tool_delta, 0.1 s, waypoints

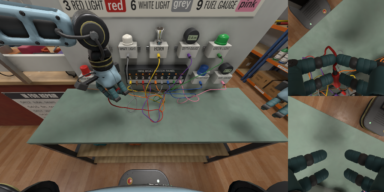R 509 337 214, 0 100 -1, -90 -1 -43, 26, tips 19 -21 109, 19 21 109, -19 21 109, -19 -20 109. L -117 282 250, 0 100 0, -79 0 61, 0, tips 19 7 108, 19 -7 108, -19 -11 108, -19 12 108. Base. Head 0 48. Camera 502, 0 74 67, 100 0 0

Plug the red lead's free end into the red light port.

R500500499500500500499t500500500i500500500m500500501r500500500 L514542476499500472500t500493495i500511492m500512492r500489492 B500500500 E495497
